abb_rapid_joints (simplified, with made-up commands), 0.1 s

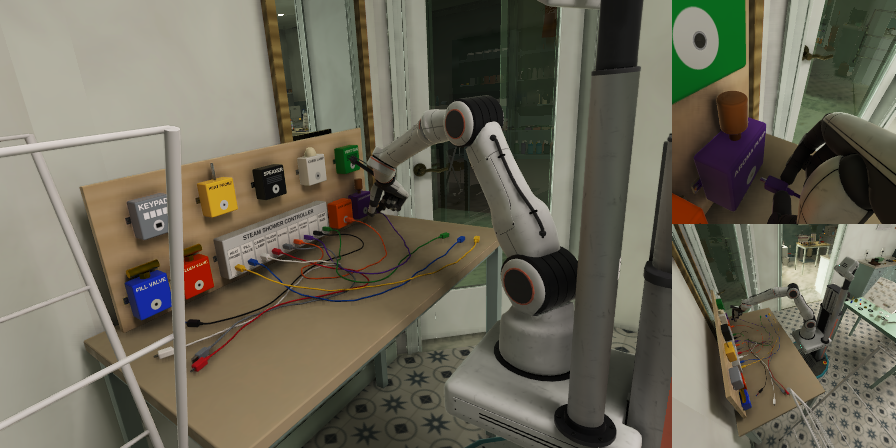R joints 25 26 88 -51 40 89, 728 -368 45, 44 2 -90, 6 -100 0, 2, tips 25 50 155, 26 82 157, 9 64 89, -14 61 79, -31 60 72. Torso joints 326. Base. Camera -161 821 485, 65 -70 -30, -75 -65 -10
MoveAbsJ [24.6,25.6,87.8,-51.5,39.6,88.9], v10, fine, tool0;
g_MoveTo 1.8;
Set_thumb [24.6,49.8,154.5];
Set_index [25.5,82.1,156.6];
Set_middle [9.1,63.7,88.5];
Set_ring [-14.4,61.4,79.3];
Set_little [-31.4,59.7,72.1];
Set_torso [326.4];
Set_base [0.0,0.0,0.0];

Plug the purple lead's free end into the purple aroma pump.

MoveAbsJ [24.2,27.0,86.0,-51.7,40.0,89.6], v80, fine, tool0;
g_MoveTo 0.0;
Set_thumb [26.0,55.8,152.2];
Set_index [26.2,77.0,154.2];
Set_middle [9.1,63.7,88.4];
Set_ring [-15.0,61.1,78.7];
Set_little [-30.5,59.1,72.5];
